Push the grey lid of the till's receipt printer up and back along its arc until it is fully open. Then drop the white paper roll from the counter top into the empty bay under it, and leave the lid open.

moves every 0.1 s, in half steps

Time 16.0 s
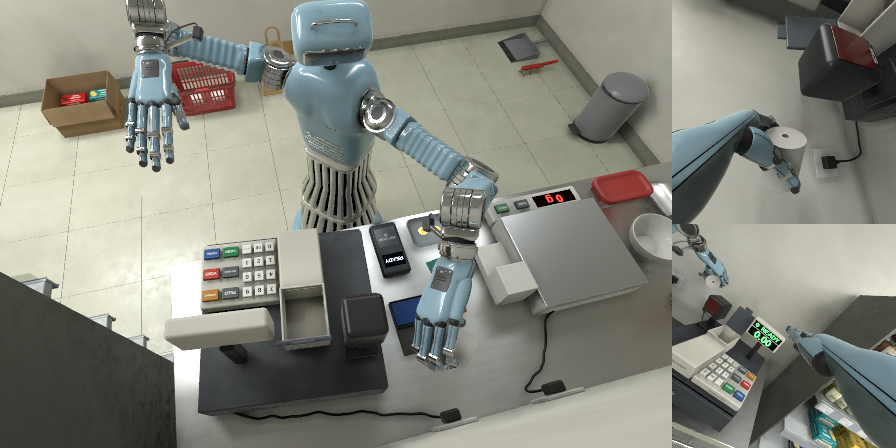C561 R416662397501599486513486402054t557641560i529704587m505718591r480706587l455676577e384671491 L551684298554578468558493581066t517450628i525368627m506367627r488370622l472369606e581692390

L417436533500474498500
L407460544500474498500
L403482550502474498500
L403496550504474499500
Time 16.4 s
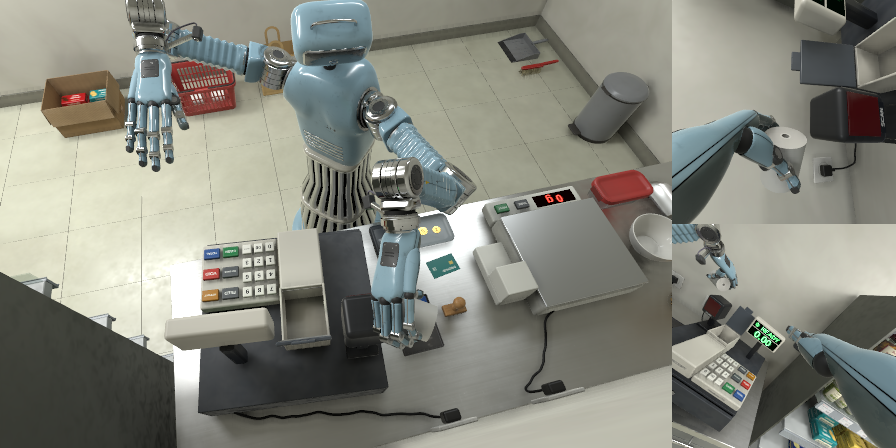C561 R416662398502599486513486402054t557641560i529704587m505718591r480706587l455676577e384671491 L532677308560578482540491591066t517450628i525368627m506367627r488370622l472369606e565688382

L403498550504474499500
L407500548502476498500e420478481
L411500545502480498500e440450498
L414500543504480499500e452416516
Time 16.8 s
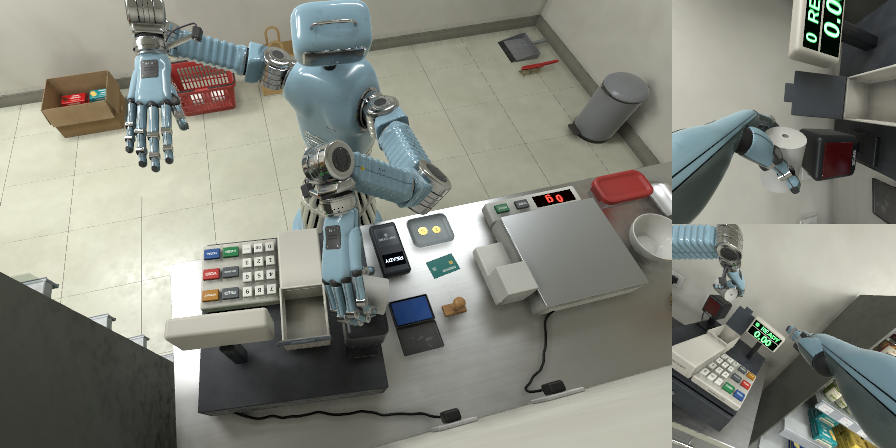C561 R416662397502599486513486402054t557641560i529704587m505718591r480706587l455676577e384671491 L512677318564577494522489597066t517450628i525368627m506367627r488370622l472369606e549681378

L415500545506478499500e446402527
L413508547504476499500e432414529
L411520545504476499500t499493500r501503501e417432529
L425542530502478500500e426456523
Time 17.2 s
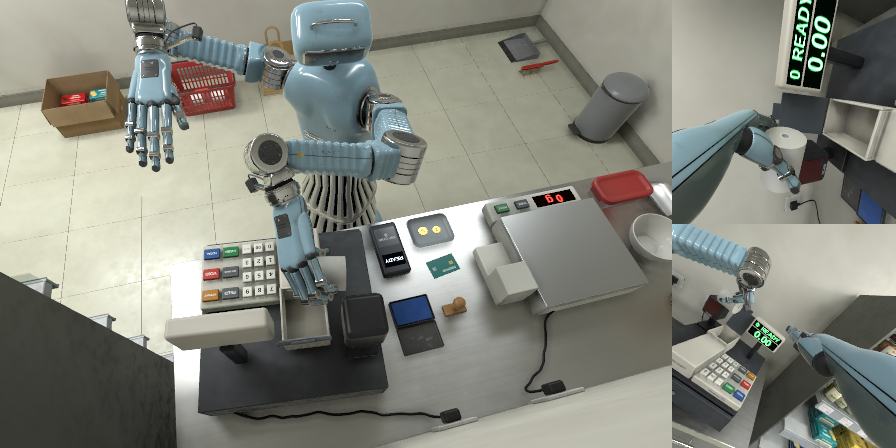C561 R416662398502599486513486402054t557641560i529704587m505718591r480706587l455676577e384671491 L493680328565576509503485599066t516450628i525368627m506367627r488370622l472369606e534663384

L446572509500486500500e452486510
L467590494502492500500e469500502
L478594487502494502500e478504499
L483578488e482504498
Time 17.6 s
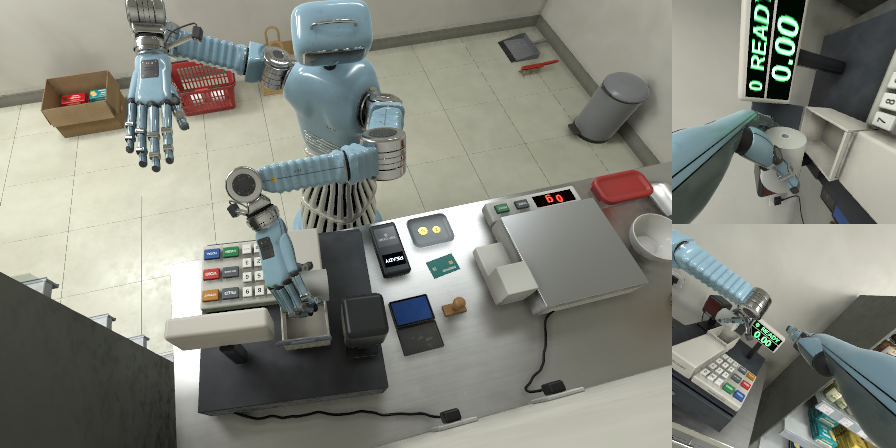C561 R416662397502599486513486402054t557641560i529704587m505718591r480706587l455676577e384671491 L485700327564575515496484599066t516450628i525368627m506367627r489370623l472369606e525662385

L487556492500500502500
L493532495500500502500
L496512497500500500500
hold
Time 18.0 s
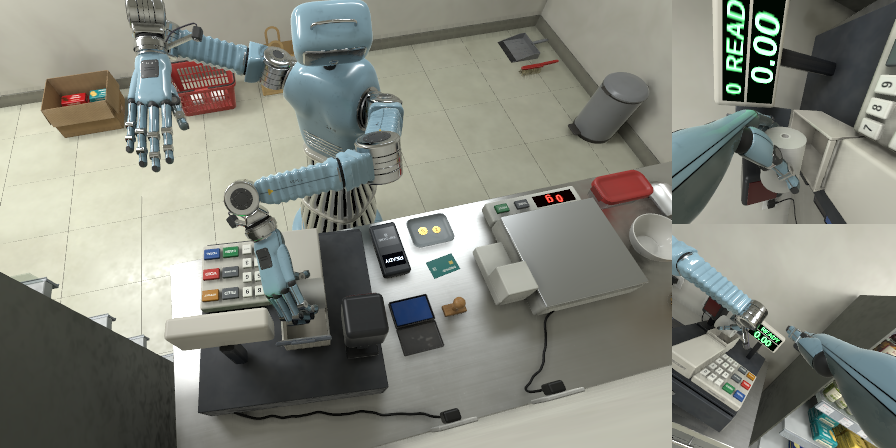C561 R416662397502599486513486402054t557641560i529704587m505718591r480706587l455676577e384671491 L484706326564575515496484599066t516450628i525368627m506367627r489370623l472369606e523664385

L500498502
hold
L500508498
L495522495503500496500
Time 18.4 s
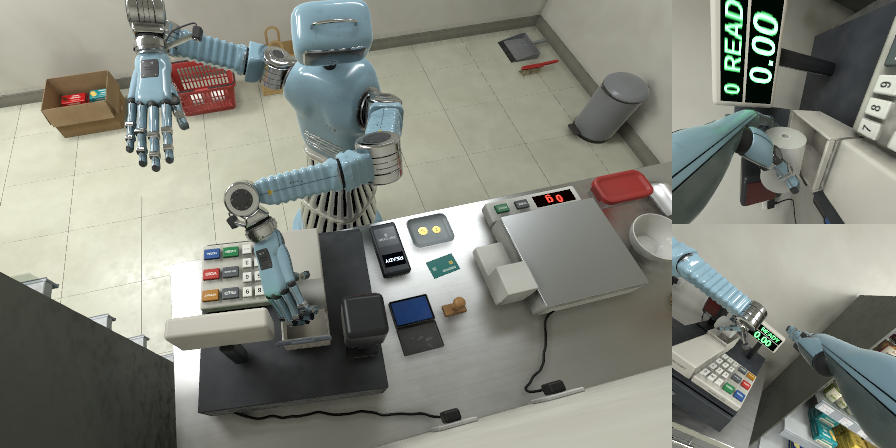C561 R416662398502599486513486402054t557641560i529704587m505718591r480706587l455676577e384671491 L484707326564575515496484599066t516450628i525368627m506367627r489370623l472369606e523664384

L492530497
L494528497501500496500
L498524498
L500522500
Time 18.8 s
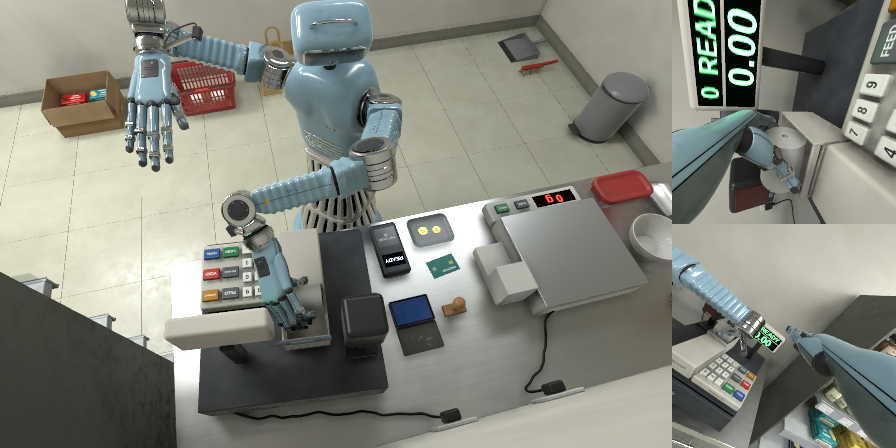C561 R416662398502599486513486402054t557641560i529704587m505718591r480706587l455676577e384671491 L482713325566573516495483599066t516450628i525368627m506367627r489370623l472369606e521667383

L500514500
L500506500
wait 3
Lt500497500i500504501m500503500r500501500
Lt499500500i500500501m500501500r500500501
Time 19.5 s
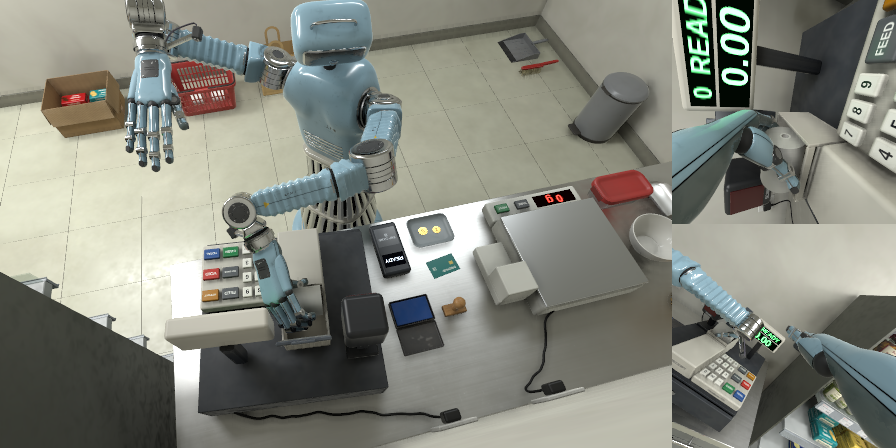C561 R416662397502599486513486402054t557641560i529704587m505718591r480706587l455676577e384671491 L482715325566573515495484599066t516450628i525368627m506367628r489370623l472369606e521668383

Lt500502500i500498500m500498500r500498500l500498500
Lt500504500i500496500m500496500r500496500l500495500
Lt500509499i500493499m500493499r500491499l500489500
Lt500510499i500493500m500493500
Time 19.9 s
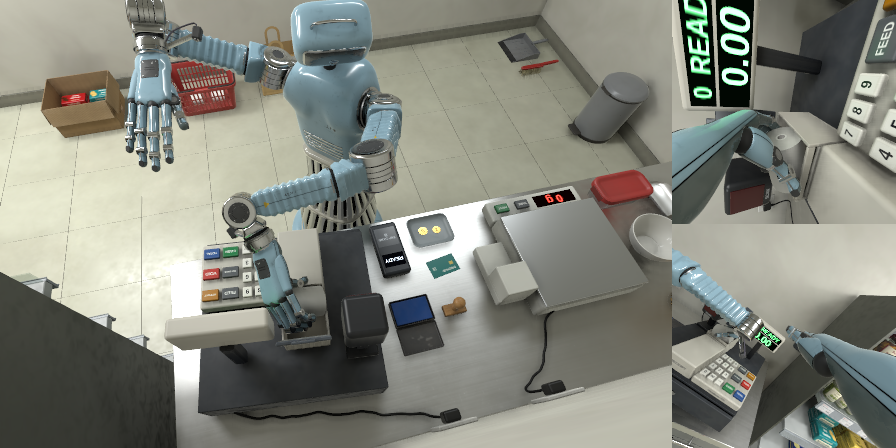C561 R416662398502599486513486402054t557641560i529704587m505718591r480706587l455676577e384671491 L482715325566573515495484599076t516455628i525363628m506362628r489365623l472363606e521668383

Li500496500m500498500l500494500
Lt500503500i500500499m500501500
L500492502i500502500
L500478502t500499500l501500500
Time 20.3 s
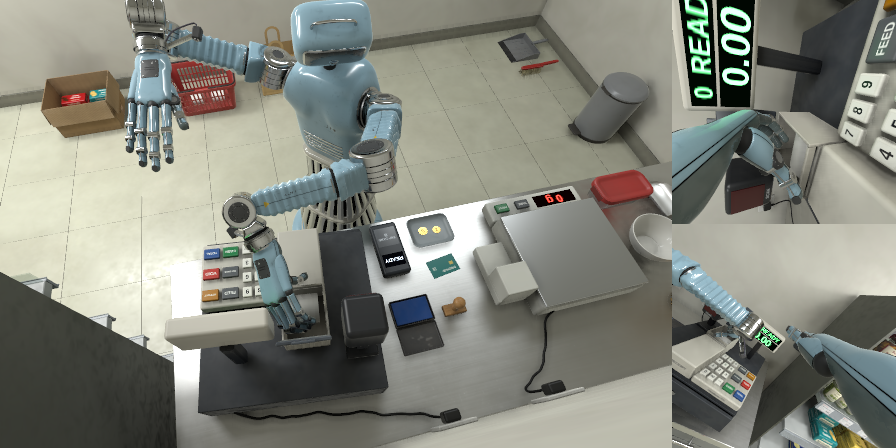C561 R416662397502599486513486402054t557641560i529704587m505718591r480706587l455676577e384671491 L482714325566573515495484599085t516462628i525360627m506360627r488360622l472357606e521668383

L499464506
L500454512
L503452527t500503499i500497500m500497500r500497500l500497500e506464519
L506456545e510450528
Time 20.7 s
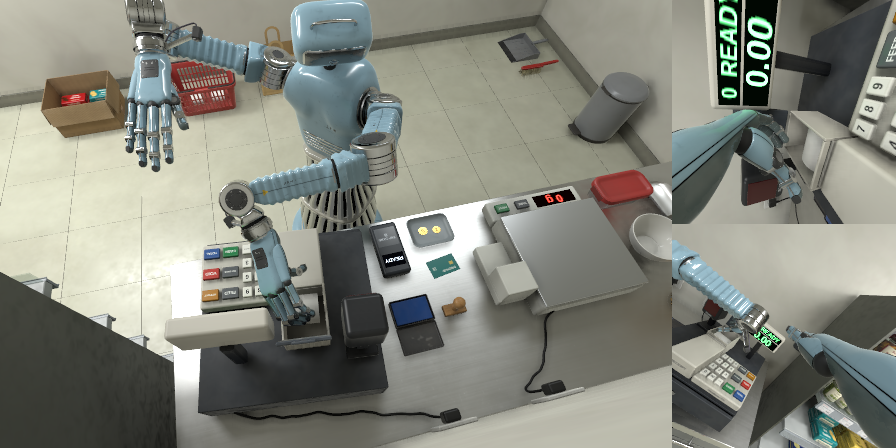C561 R416662397502599486513486402054t557641560i529704587m505718591r480706587l455676577e384671491 L482705328566574515495484599085t516462627i525360628m506360627r488359622l473357606e521663385

L510460564t500506501i500492500m500492500r500492500l499490498e517440537
L512462578t500506501m500494500l500493499e520434545
L513464584t500510499i500491500m500491500r500492500l500493498e519430553
L515468583r500494500l501500501e520440549
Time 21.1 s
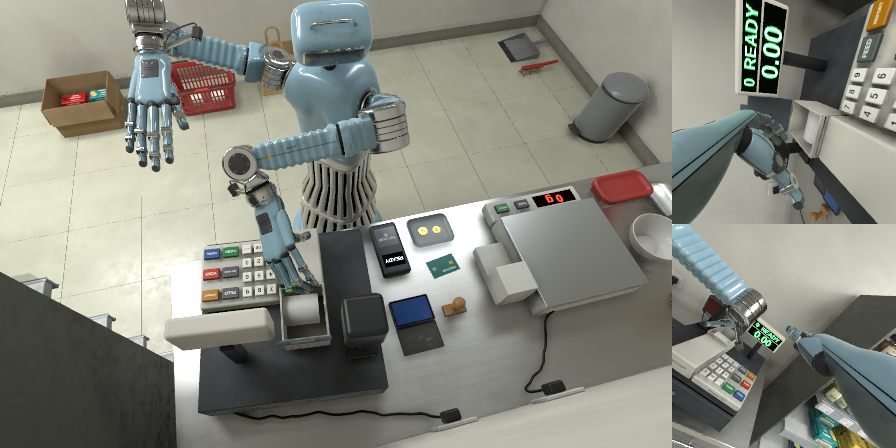C561 R416662398502599486513486402054t557641560i529704587m505718591r480706587l455676577e384671491 L485697344566574515496484599101t516469628i525352628m506351627r488351622l472347605e526649395

L514472575t500510499i500493500m500493500r500493500e517456539
L510478560l500498499e511466536
L507484537e505476527
L502492516t500502499e500488512
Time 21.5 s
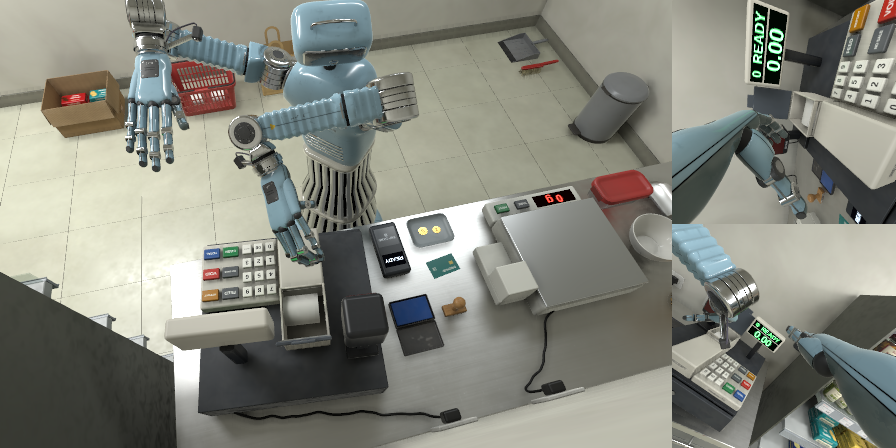C561 R416662398502599486513486402054t557641560i529704587m505718591r480706587l455676577e384671491 L487692357566574515496484599108t516476628i525345628m506345627r488344622l472345604e529641402

hold
hold
Lt500499500
hold
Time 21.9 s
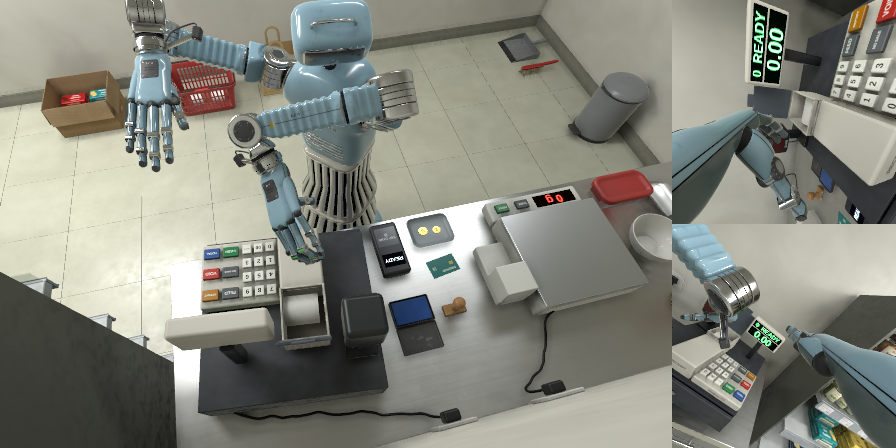C561 R416662397502599486513486402054t557641560i529704587m505718591r480706587l455676577e384671491 L487692357566573515495484599108t516478626i525345628m506345627r488344622l472346604e528640403

hold
hold
hold
hold
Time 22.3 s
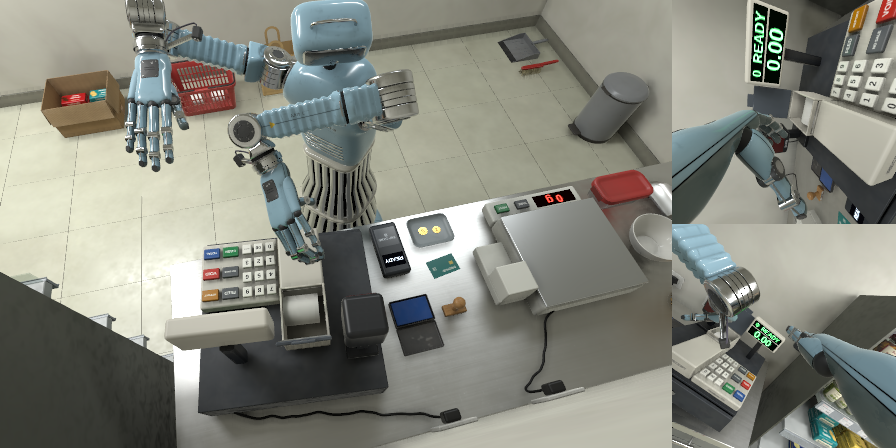C561 R416662398502599486513486402054t557641560i529704587m505718591r480706587l455676577e384671491 L487692357566573515495484599108t516477627i525345628m506345627r488344622l472346604e528640403

hold
hold
hold
hold
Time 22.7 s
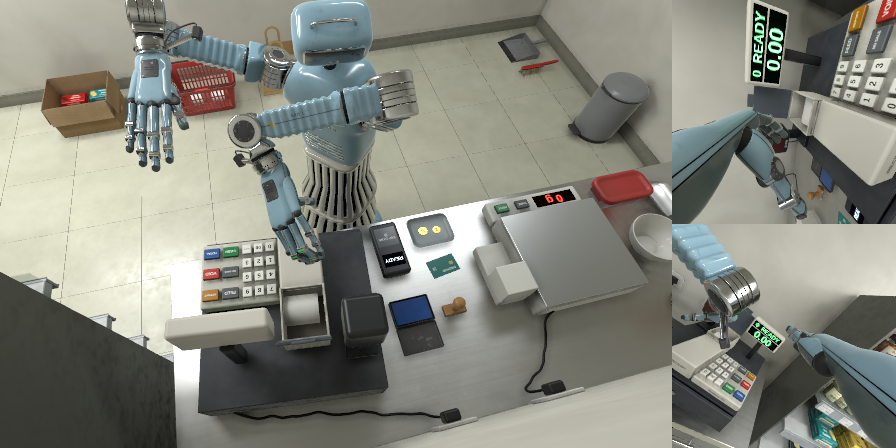C561 R416662398502599486513486402054t557641560i529704587m505718591r480706587l455676577e384671491 L487692357566573515495484599108t516477627i525345628m506345627r488344622l472346604e528640403

done
